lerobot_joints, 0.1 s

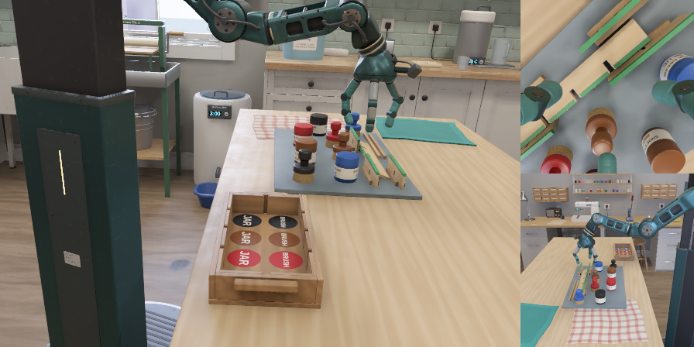R joints 83 43 61 18 -70 144, 171 -577 997, -8 -3 -100, -65 76 3, 85, tips 0 -51 152, 44 26 152, -43 25 152. Torso joints 791. Base. Camera -877 -729 1251, 87 34 -35, 38 -92 4
{"j1.pos": 83.1, "j2.pos": 42.9, "j3.pos": 61.3, "j4.pos": 18.4, "j5.pos": -70.0, "j6.pos": 143.7, "grip.pos": 58, "thumb_x.pos": 0.0, "thumb_y.pos": -51.3, "thumb_z.pos": 152.2, "index_x.pos": 44.4, "index_y.pos": 25.6, "index_z.pos": 152.4, "middle_x.pos": -43.5, "middle_y.pos": 25.1, "middle_z.pos": 152.4, "t1.pos": 791.3, "forward.pos": 0.0, "left.pos": 0.0, "turn_left.pos": 0.0}

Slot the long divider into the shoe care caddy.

{"j1.pos": 80.7, "j2.pos": 43.0, "j3.pos": 59.2, "j4.pos": 12.8, "j5.pos": -66.5, "j6.pos": 156.1, "grip.pos": 57, "thumb_x.pos": 0.0, "thumb_y.pos": -50.9, "thumb_z.pos": 152.2, "index_x.pos": 44.1, "index_y.pos": 25.8, "index_z.pos": 152.3, "middle_x.pos": -43.4, "middle_y.pos": 25.4, "middle_z.pos": 152.4, "t1.pos": 791.3, "forward.pos": 0.3, "left.pos": 0.0, "turn_left.pos": 0.0}
